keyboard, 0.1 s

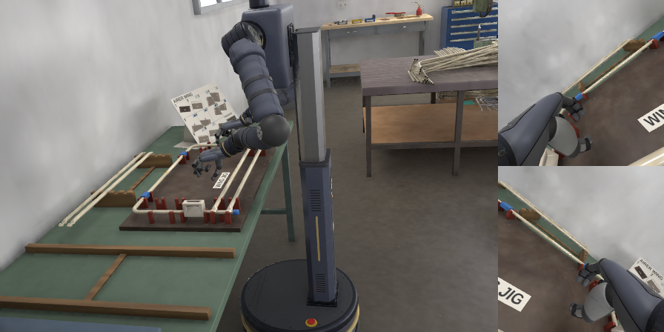R -176 641 1866, -33 94 7, -92 -34 20, 39, tips 15 20 125, 24 73 126, 6 74 125, -10 40 66, -22 39 59. L -232 641 1541, -33 94 7, 92 34 -20, 38, tips 15 -21 124, 23 -73 125, 6 -73 125, -10 -40 66, -21 -39 60. Base. Camera 1562, -4 37 93, 99 11 0

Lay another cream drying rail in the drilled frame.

R> a28 r2 w3 L> a26 r2 s1
